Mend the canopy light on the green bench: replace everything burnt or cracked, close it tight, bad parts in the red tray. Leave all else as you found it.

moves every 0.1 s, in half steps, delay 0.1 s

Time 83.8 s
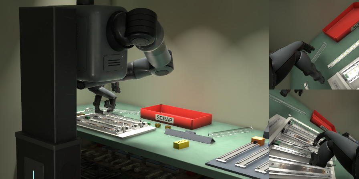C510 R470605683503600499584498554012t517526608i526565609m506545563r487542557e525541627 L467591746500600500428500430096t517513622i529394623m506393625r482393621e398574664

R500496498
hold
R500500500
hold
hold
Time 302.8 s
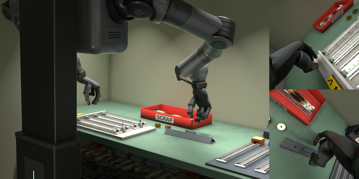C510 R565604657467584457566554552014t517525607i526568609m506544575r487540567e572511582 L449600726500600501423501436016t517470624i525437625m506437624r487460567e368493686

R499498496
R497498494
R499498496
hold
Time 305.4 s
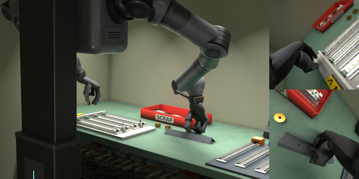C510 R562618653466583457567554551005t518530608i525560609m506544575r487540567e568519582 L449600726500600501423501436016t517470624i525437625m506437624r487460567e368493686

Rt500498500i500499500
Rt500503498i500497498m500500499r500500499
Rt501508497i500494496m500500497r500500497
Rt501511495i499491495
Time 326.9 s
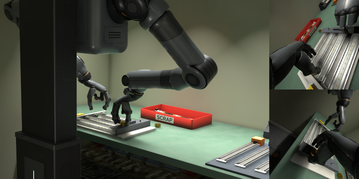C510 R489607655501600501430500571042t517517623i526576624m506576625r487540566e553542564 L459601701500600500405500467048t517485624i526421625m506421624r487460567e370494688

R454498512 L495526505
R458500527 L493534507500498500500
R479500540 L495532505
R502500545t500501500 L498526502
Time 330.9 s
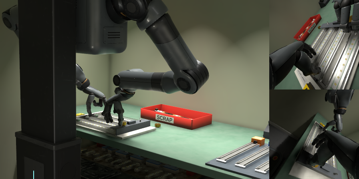C510 R480607658501600501430500571052t518507624i526576625m506576625r487540567e547547567 L458609702501600501406501466047t517485624i527421625m506422624r487460567e370502686

R526500536t498509499 Lm500486503
R543500526t494509499
R547502508t492502499
R544506489t492496500 Lt499501500
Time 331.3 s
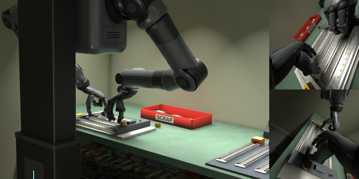C510 R484607664501600502430499571034t520525623i526576625m506576625r487540567e548546573 L458609702501600501406502466047t517484623i526421625m506421624r487460567e370502686

R528506485t494491501
R515506490t497487502 Lt499501500
Rt500485502 Lt499501500m500486503
Rt503487502 Lm500485503
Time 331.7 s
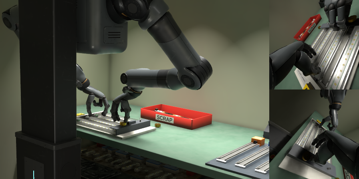C510 R488607663501600502430499571036t512523622i526576625m506576625r487540567e551544571 L458609702501600501406501466047t517485623i526421625m506422624r487460567e369502686

Rt505490501 Lt499501500
Rt506493501
R503502490t506496500 Lm500484503
R505502474t506499500
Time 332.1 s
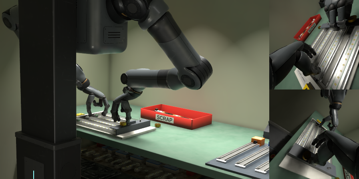C510 R489607662501600502430500571048t514512624i526576625m506576625r487540567e551544571 L458609702501600501406501466047t517485623i526421625m506422624r487460567e369502686

R497502463t505502500 Lt499501500
R479502461t504504500
R464502479t499506500 Lm500483503
R459502509 Lt499502500
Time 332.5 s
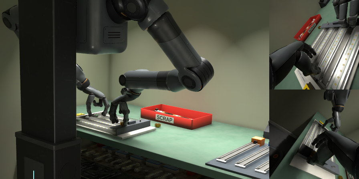C510 R486607655501600501430500571046t519513624i526576625m506576625r487540567e551544565 L458609702501600502406501466047t517485623i526421625m506422624r487460567e369502686

R467502534
R490502547t499502500
R513500544
R532500532 Lm500483502
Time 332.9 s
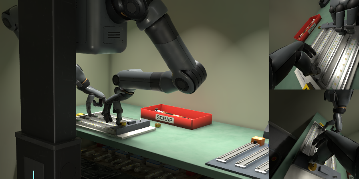C510 R480607661501600501430500571042t519518624i526576625m506576625r487540567e546547570 L458609702501600502406502466048t516486623i526421625m506422624r487460567e369502686

R544502516t497499500
R545504496t496496500 Lm500483503
R539506479t496491501
R527506463t497485501 Lt500501501
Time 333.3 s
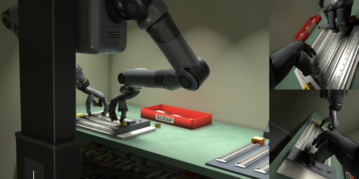C510 R486607663501600502430499571029t517530622i526576625m506576625r487540567e549545572 L458609702501600501406502466049t516486623i526421625m506421624r487460567e369502686

R510508455t499480502
R484510450t503477503 L502516500t501500500
R464514463t508480502 Lt501500500
R456516496t509487502 L500516500t501499500m500482503
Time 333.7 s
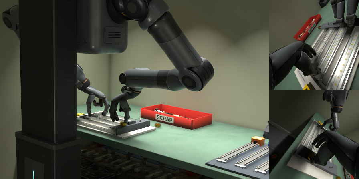C510 R486606656501600502430500571045t511514623i526576625m506576625r487540567e551544566 L458609702501600502406501466049t516487624i526422625m506422624r487460567e370502686

R465506534t504501500 Li500499500
R490502547t501508500 Lt501499500
R514500544t499510500
R534500533t497509500 Lt501499500
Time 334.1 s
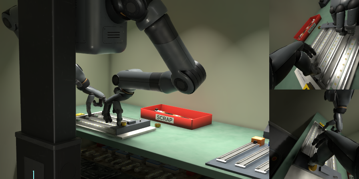C510 R480608661501600501430500571047t521512624i526576625m506576625r487540567e546547570 L458609702501600501406502466049t516486624i526421625m506421624r487460567e370502686

R546500518t493505499
R546502500t492499500 Lt501499500
R539506481t493493500
R527506465t495488501
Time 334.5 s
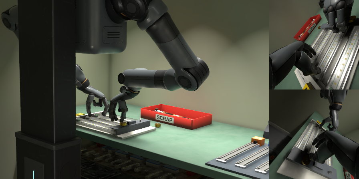C510 R486607663501600502430499571030t516530622i526576625m506576625r487540567e549545572 L458609702501600501406502466049t516486624i526421625m506420624r487460567e369502686

R510508455t499483502
R484510452t503480503 Lm500483503
R464512463t506482503 Lt502498500
R456516496t510488502
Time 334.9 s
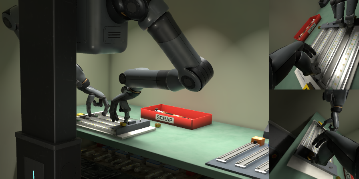C510 R486606656502600503429499571041t508518622i526576625m506576625r487540567e550544566 L458609702501600502406501466049t517486624i526421625m506421624r487460567e369502686

R466516526t511491502
R490504547t506500501
R514500544t501507500 L502516500
R534500535t497510499
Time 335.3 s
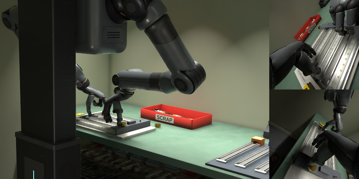C510 R480608661501600501430500571051t522508624i526576625m506576625r487540567e546547570 L458609702501600502406502466049t517486624i526421625m506421624r487460567e369502686

R549500526t493510499
R556502517t488504499 Lt500499499m500484503
R555506497t489496500 Lt499500500m500485503
R540506471t492492501 Lt499500500m500485503
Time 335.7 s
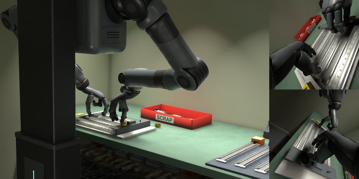C510 R487607665501600501430500572034t518525623i526576625m506576625r487540567e548545573 L458609702502600501406502466048t518485623i526421625m506420625r487460567e369502685

R521502464500496500500t498494501 Lt499501500
R509502477500490500500t502497500 Lt499500500
R501502492498478500500
R500502498498460500500
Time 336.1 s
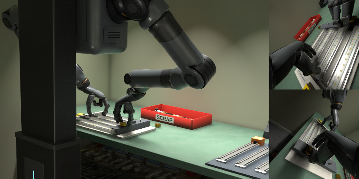C510 R492608658501600502426500568041t515518623i526576625m506576625r487540567e553542567 L458609702501600502406502466048t517485623i526421625m506421625r487460567e369502686

R501502496498448500500t501500500 Lm500483503
R501502492498438500500
R499502490498436500500
R499502492498440502500
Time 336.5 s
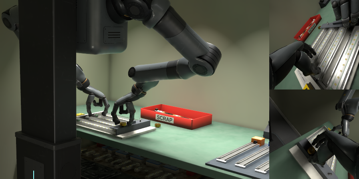C510 R491608657502600502406501534042t516518623i526576625m506576625r487540567e559533578 L458609702501600502406502466048t517486623i526421625m506421625r487460567e369502685

R499500494498450502500 Lm500482502
R501500496500466500500
R500502498500482500500
R502502500
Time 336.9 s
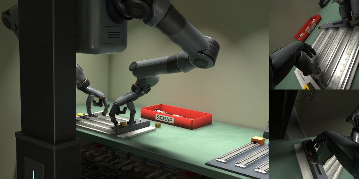C510 R490608655501600502400501502042t516518623i526576625m506576625r487540567e560528588 L458609702501600502406502466048t517485623i526421625m506421624r487460567e369502685

R503500504498498500500
Lt500501500
R501502504
Rt500504500i500495500m500494499
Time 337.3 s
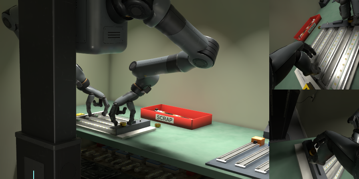C510 R490607655501600501400501501042t516518623i526576625m506576625r487540567e560528589 L458609702501600502406502466048t517485623i526421625m506421624r487460567e369502686

Rt500510500i499490500m500489499
Rt500511500i499488500m500488500
Rt500510500i499490500m500490500 Lm500482503
Rt500497500i500495500m500496500
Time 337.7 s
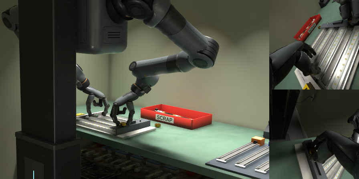C510 R490608655501600501400501501023t516525624i525566625m506565624r487540567e560528589 L458609702501600502406502466048t517485623i526421625m506421624r487460567e369502686

Rt501506499i500497499m500497499
Rt503528490i499488495m500488494r500500498
Rt506546477i498479491m500480489r500500497
R502500502500504502500t507550471i498476489m500476487 Lt500502501
R501500504500510502500t507549470i498475488m500475486r500500497
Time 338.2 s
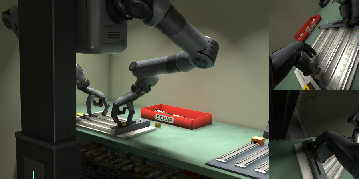C510 R490608655501600501400501501017t517528623i525561624m506563624r487540565e560528589 L458609702501600502406502466048t517485623i526421625m506421624r487460567e369502686

R499500504500520500500t508548471m500474486r500500497 Lm500482503
R499500504500534500500t507546474i498477490m500475487
R499500506500548500500t507542478i498479492m500477489r500500497 Lt500502500
R501500506502560500500t508538482i499483493m500480490
